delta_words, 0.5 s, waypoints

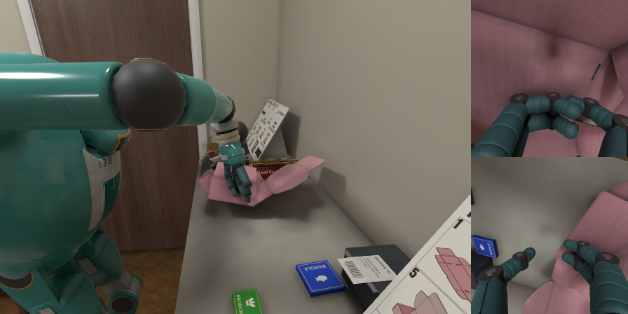R 12 316 596, 22 97 -7, -38 15 91, 42, tips 0 -31 146, 12 30 147, -12 27 147. L -6 406 767, -2 98 18, -8 -18 98, 0, tips 0 32 129, 12 21 98, -12 22 97. Base. Camera 425, -1 33 94, 100 2 0

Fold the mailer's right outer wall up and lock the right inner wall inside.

R left 13 up 4 away 15 tipaway 5 cw 16 tipleft 10 open 4t500500500i500500500m500509500 L right 0 tipaway 0t500499500i500501499m500500500 B500500500
